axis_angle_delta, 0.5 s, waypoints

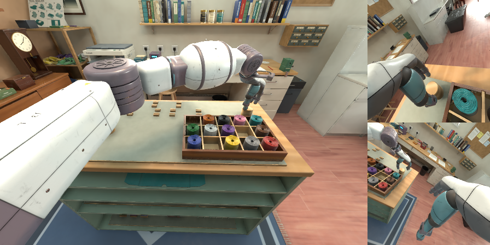R 511 -557 336, 0 0 -100, 100 0 0, 119, tips 21 -14 152, 30 130 154, 6 130 155. L 881 -284 93, 2 -2 -100, -72 69 -3, 65, tips 21 -15 153, 30 -100 155, 6 -100 155. Base. Head 4 38. Camera 261 6 432, 79 6 -61, 7 -100 0

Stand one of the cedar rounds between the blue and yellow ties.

right position: 0.0 0.0 0.0; thumb: 0.0 0.0 0.0; index: 0.0 0.0 0.0
left position: 0.0 -0.1 -2.2; gripper: 4.7; thumb: 0.0 -0.8 0.0; index: 0.0 1.1 0.0; middle: 0.0 1.0 0.0
base: 0.0 0.1 0.0
head: -0.2 0.0
